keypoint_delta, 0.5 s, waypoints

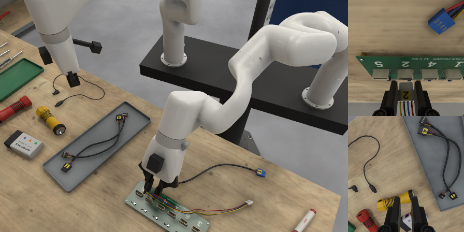R -310 581 622, 0 100 0, 42 0 -91, 14. L -58 724 330, -30 83 -47, 85 0 -53, 22. Camera 785, 0 78 63, 100 0 0

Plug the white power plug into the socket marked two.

R500500500 L500502500481500511517500488
